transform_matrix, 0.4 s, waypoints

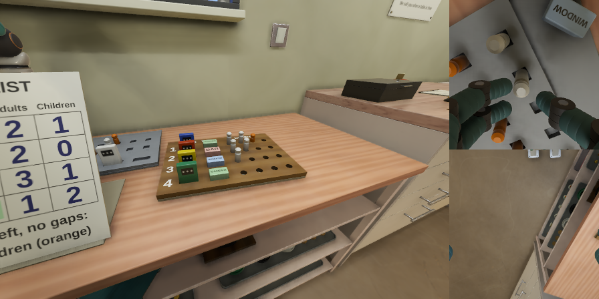R 318 -192 1294, 0 0 -100, 0 100 0, 126, tips 0 -75 146, 12 74 147, -12 74 147. L 86 769 870, 0 0 -100, 83 56 0, 21, tips 0 20 146, 12 -19 147, -12 -19 147. Base. Head 46 30. Camera 171 65 1060, 60 62 -51, 72 -70 0
right matrix: -1.000 0.000 0.001 0.318 0.000 1.000 -0.001 -0.192 -0.001 -0.001 -1.000 1.294; gripper: 0.126; thumb: 0.000 -0.075 0.146; index: 0.012 0.074 0.147; middle: -0.012 0.074 0.147
left matrix: -0.557 0.831 -0.004 0.086 0.831 0.557 0.002 0.769 0.004 -0.003 -1.000 0.870; gripper: 0.021; thumb: 0.000 0.020 0.146; index: 0.012 -0.019 0.147; middle: -0.012 -0.019 0.147
base: 0.000 0.000 0.000
head: 0.800 0.532

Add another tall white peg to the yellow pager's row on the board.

left matrix: -0.557 0.831 -0.005 0.086 0.831 0.557 0.002 0.769 0.004 -0.003 -1.000 0.827; gripper: 0.022
